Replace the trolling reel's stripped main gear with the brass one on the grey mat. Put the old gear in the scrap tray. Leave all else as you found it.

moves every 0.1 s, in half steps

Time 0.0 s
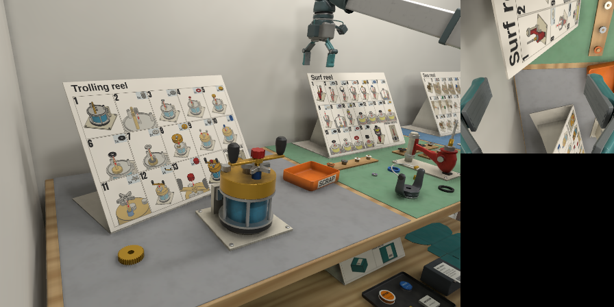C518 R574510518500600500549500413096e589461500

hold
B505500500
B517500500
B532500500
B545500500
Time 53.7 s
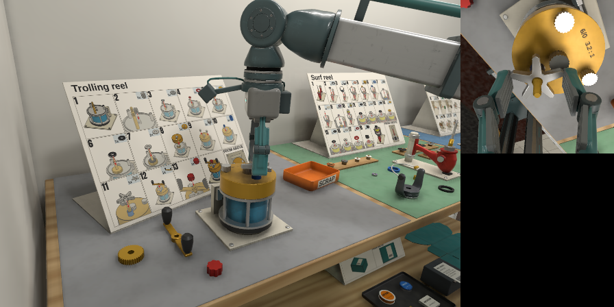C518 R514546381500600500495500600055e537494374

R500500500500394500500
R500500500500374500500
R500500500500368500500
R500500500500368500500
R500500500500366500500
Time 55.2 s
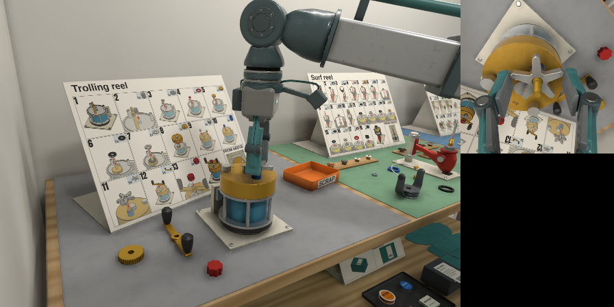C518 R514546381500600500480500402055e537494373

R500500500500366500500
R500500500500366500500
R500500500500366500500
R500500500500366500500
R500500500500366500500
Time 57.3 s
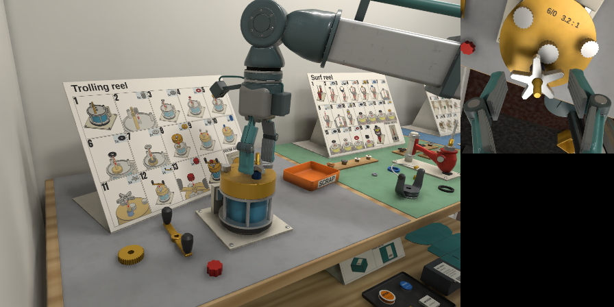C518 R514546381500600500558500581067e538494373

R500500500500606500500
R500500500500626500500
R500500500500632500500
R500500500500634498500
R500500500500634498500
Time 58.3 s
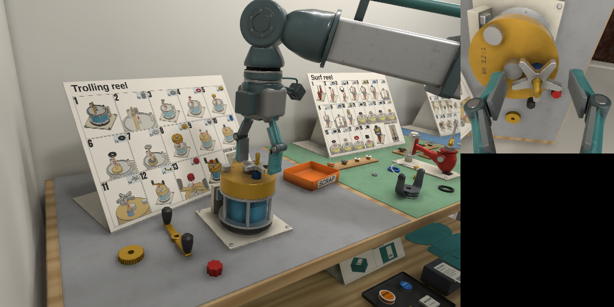C518 R514546381500600500559500419067e537494373

R500500500500636500500
R500500500500636500500
R500500500500634500500
R500500500500634500500
R500500500500634500500
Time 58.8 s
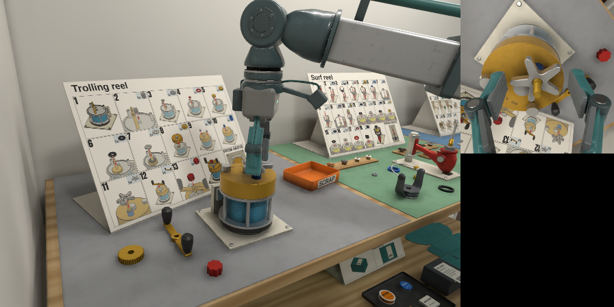C518 R514546381500600500463500407067e537494373

R500500500500634500500
R500500500500634500500
R500500500500634500500
R500500500500636500500
R500500500500636500500
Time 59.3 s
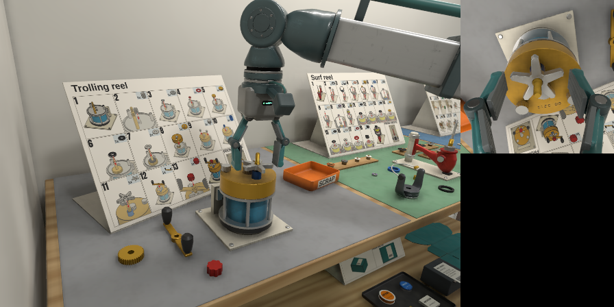C518 R514546381500600500402500482067e537494373

R500500500500634500500
R500500500500634500500
R500500500500634500500
R500500500500634500500
R500500500500634500500
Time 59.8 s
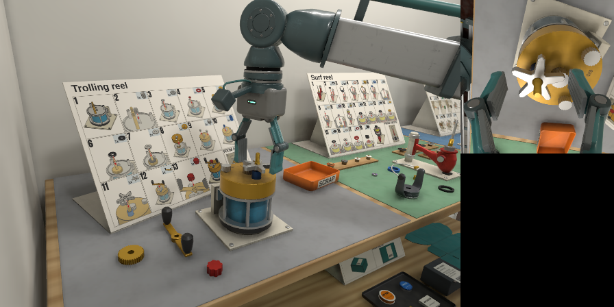C518 R514546381500600500433500574067e537494373

R500500500500634500500
R500500500500612500500
R500500500500568500500
hold
hold
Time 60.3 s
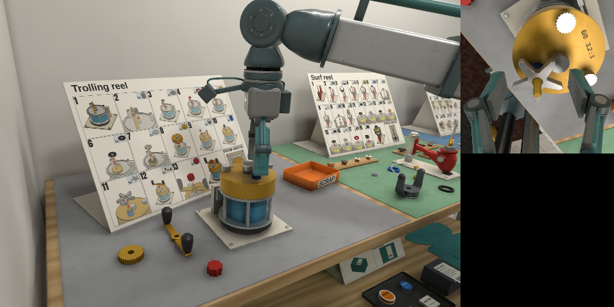C518 R514546381500600500496500600067e537494374

hold
hold
R500500500500500500481
hold
hold
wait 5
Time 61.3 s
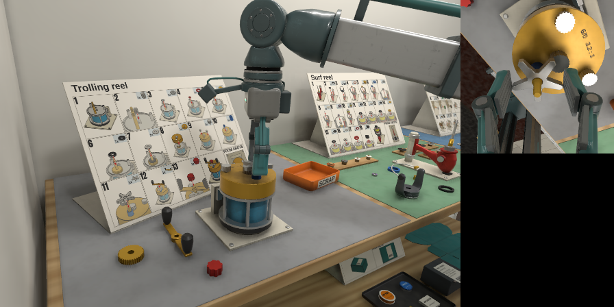C518 R514546381500600500496500600055e537494373

hold
hold
hold
R500500500500500500491
R500500500500476500500
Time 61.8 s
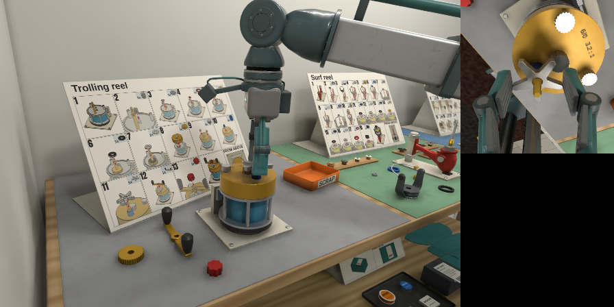C518 R514546381500600500496500600055e537494373

R500500500500434500500
R500500500500396500500
R500500500500376502500
R500500500500368502500
R500500500500366500500
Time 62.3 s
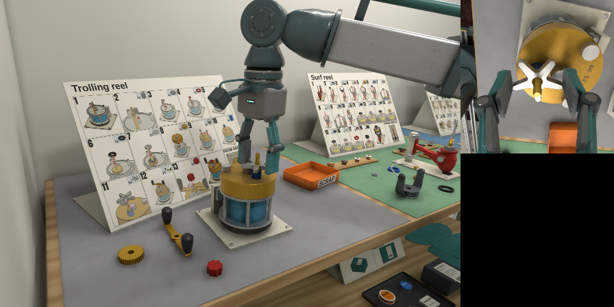C518 R514546381500600500425500567055e538494374

R500500500500366500500
R500500500500366500500
R500500500500366500500
R500500500500368500500
R500500500500368500500
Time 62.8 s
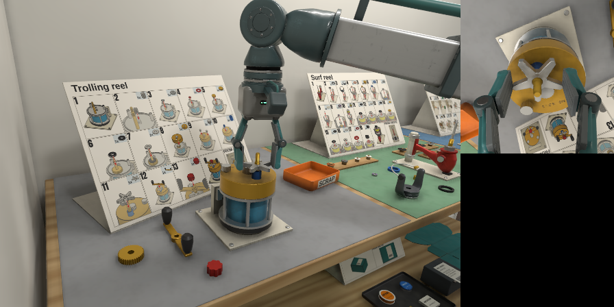C518 R514546381500600500404500473055e537494374

R500500500500366500500
R500500500500366500500
R500500500500366500500
R500500500500366500500
R500500500500366500500
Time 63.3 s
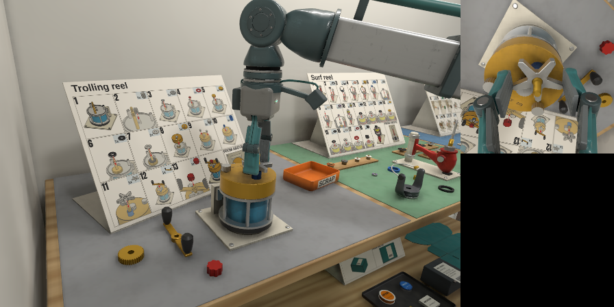C518 R514546381500600500471500404055e537494373

R500500500500366500500
R500500500500368500500
R500500500500368500500
R500500500500366500500
R500500500500366500500
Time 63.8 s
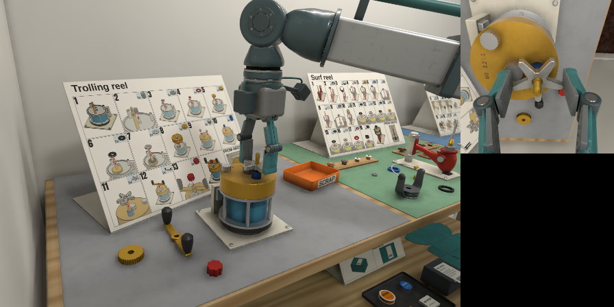C518 R514546381500600500565500424055e537494373

R500500500500366500500
R500500500500366500500
R500500500500366500500
R500500502500366500500
R500500502500368500500
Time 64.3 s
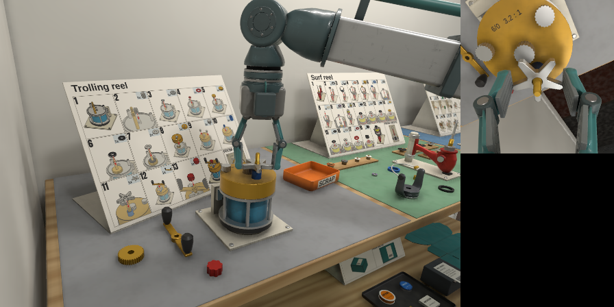C518 R514546381500600500599500513054e537494373

R500500502500368500500
R500500502500366500500
R500500502500386500500
R500500502500424500500
R500500502500462500512
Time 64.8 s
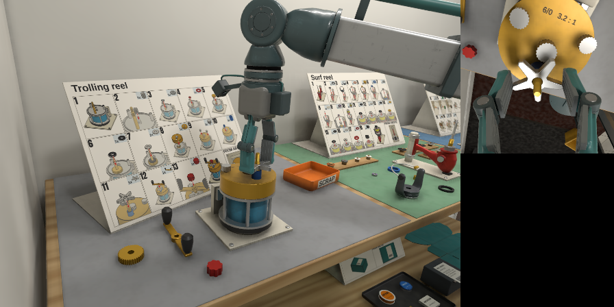C518 R514546381500600500559500581054e537494373

hold
hold
hold
R500500498
hold
R500500500500524500500
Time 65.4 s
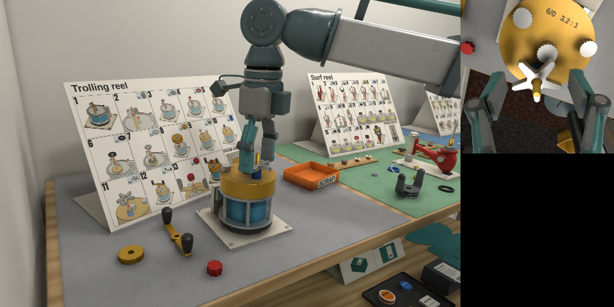C518 R514546381500600500556500583067e537494374

R500500500500566500500
R500500500500606500500
R500500500500626500500
R500500500500634500500
R500500500500634500500
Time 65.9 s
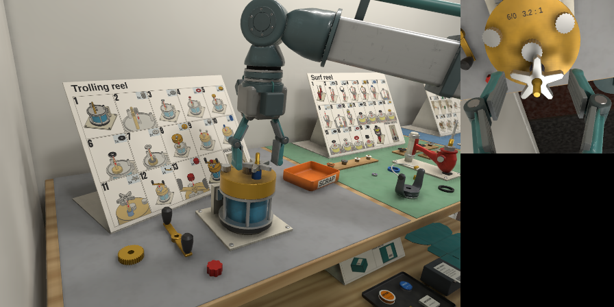C518 R514546381500600500597500526067e538494373

R500500500500636500500
R500500500500634500500
R500500500500636500500
R500500500500636500500
R500500500498636500500
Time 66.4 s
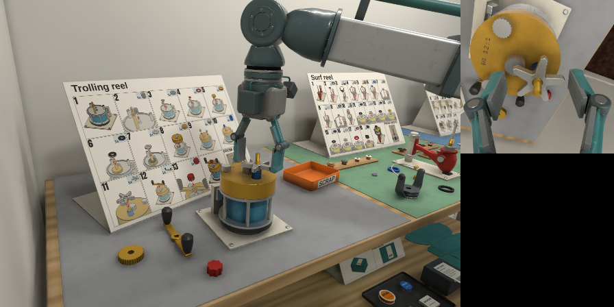C518 R514546381500600500573500431067e538494373

R500500500498634500500
R500500500500634500500
R500500500500634498500
R500500500500636500500
R500500500500636500500
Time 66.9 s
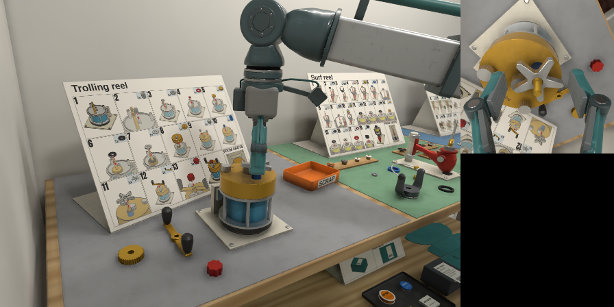C518 R514546381500600500480500402067e537494374

R500500500500636500500
R500500500500634500500
R498500500500634500500
R500500500500634500500
R500500500500636500500
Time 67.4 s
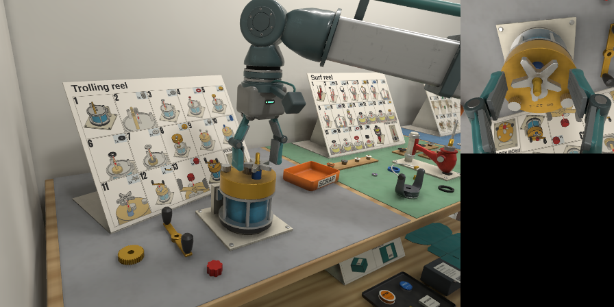C518 R514546381500600500406500465067e537494373

R500500500500636500500
R500500500500636500500
R500500500500636500500
R500500500500634500500
R500500500500634500500
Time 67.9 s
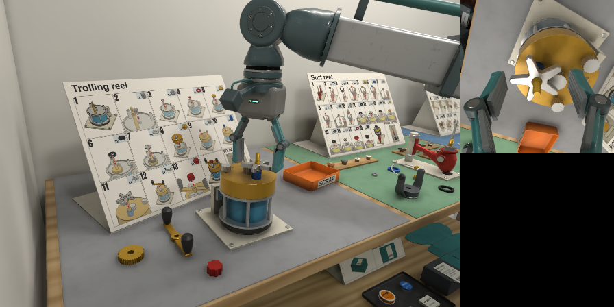C518 R514546381500600500421500561067e537494374

R500500500500634500500
R500500500500636500500
R500500500500612500500
R500500500500568500500
hold
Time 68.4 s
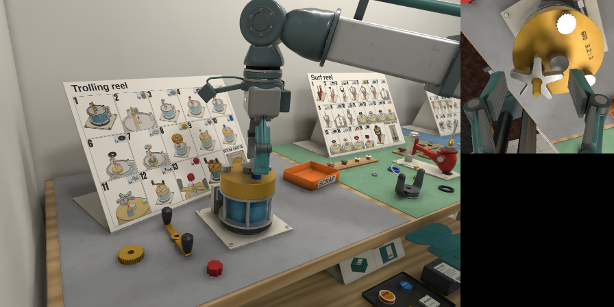C518 R514546381500600500496500600067e537494374

hold
hold
hold
R500500500502500500481
hold
hold
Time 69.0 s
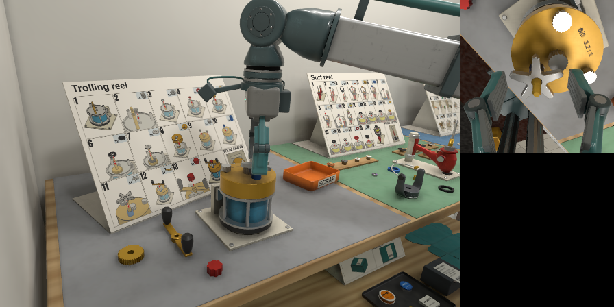C518 R514546381500600500499500600063e537494373

hold
hold
hold
hold
hold
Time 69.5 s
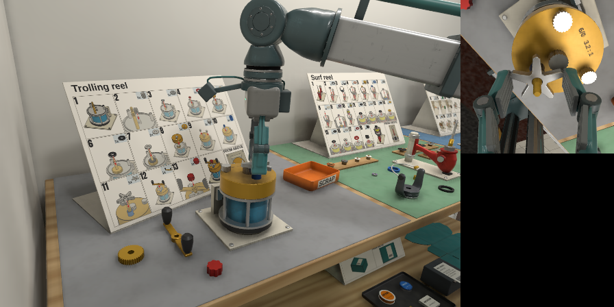C518 R514546381500600500499500600055e537494373

R500500500500476500500
R500500500500434500500
R500500500500396500500
R500500500500374500500
R500500500500368500500
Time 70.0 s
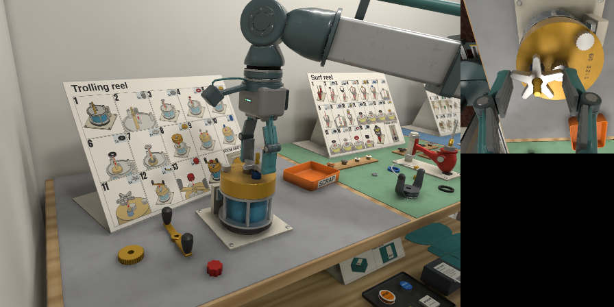C518 R514546381500600500442500582055e537494373

R500500500500366500500
R500500500500366500500
R500500500500366500500
R500500500500366500500
R500500500500366500500
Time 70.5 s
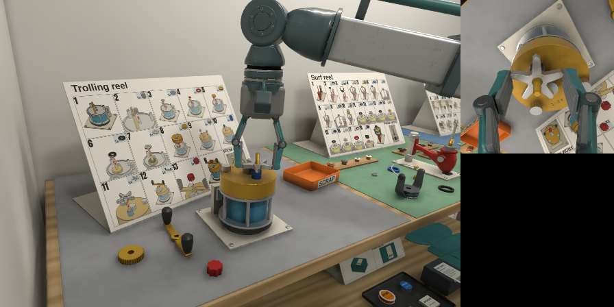C518 R514546381500600500400500495055e538494373

R500500500500366500500
R500500500500366500500
R500500500500366500500
R500500500500366500500
R500500500500366500500
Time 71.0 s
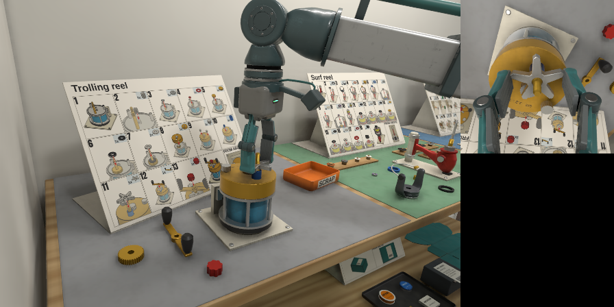C518 R514546381500600500450500413055e538494374

R500500500500366500500
R500500500500366500500
R500500500500366500500
R500500500500366500500
R500500500500366500500
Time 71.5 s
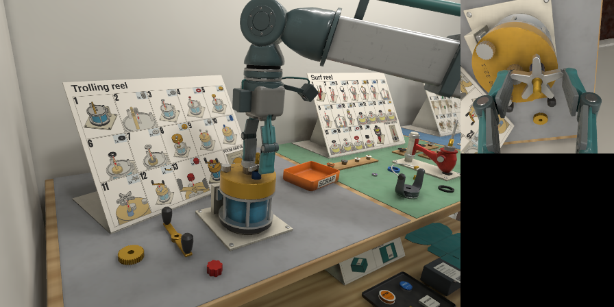C518 R514546381500600500547500412055e537494374

R500500500500366500500
R500500500500366500500
R500500500500366500500
R500500500500364500500
R500500500500364500500
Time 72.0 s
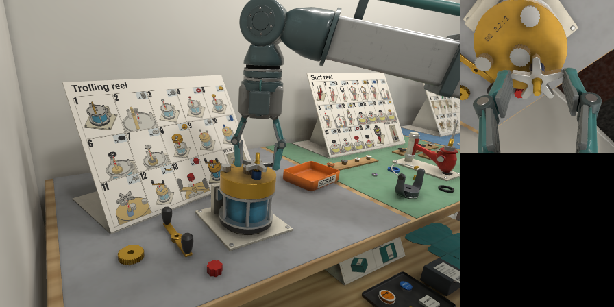C518 R514546381500600500600500492055e537493374

R500500500500366500500
R500500500500366500500
R500500500500366500500
R500500500500386500500
R500500500500424500500
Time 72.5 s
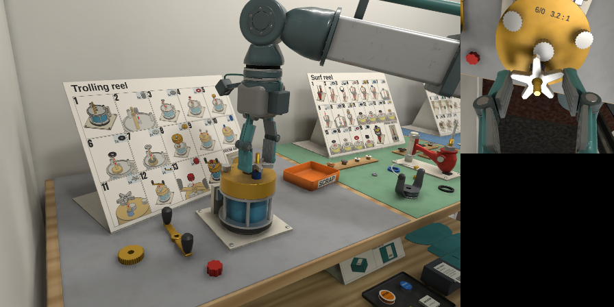C518 R514546381500600500565500576055e537493373

R500500500500462500512
hold
R500500500500496500500
hold
hold
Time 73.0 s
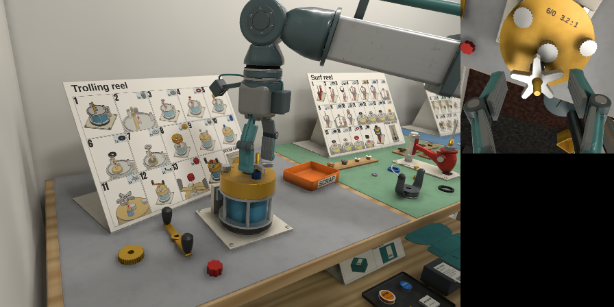C518 R514546381500600500556500583067e537493373

hold
R500500500500522500500
R500500500500562500500
R500500500500598500500
R500500500500618500500
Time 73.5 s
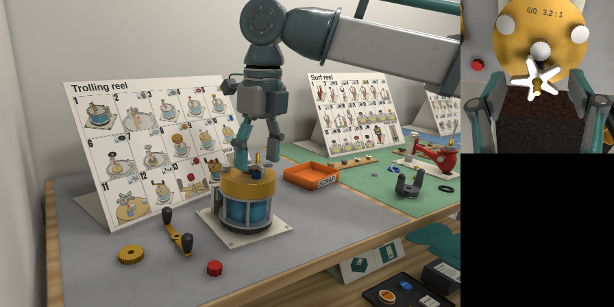C518 R514546381500600500583500556067e537493373

R500500500500624500500
R500500500500626500500
R500500500500626500500
R500500500500626500500
R500500500500626500500
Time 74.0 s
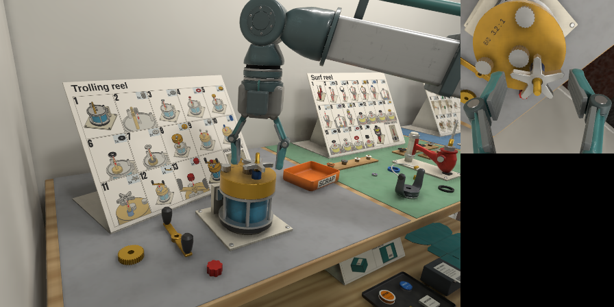C518 R514546381500600500594500465067e537493373

R500500500500626500500
R500500500500626500500
R500500500500626500500
R500500500500626500500
R500500500500626500500
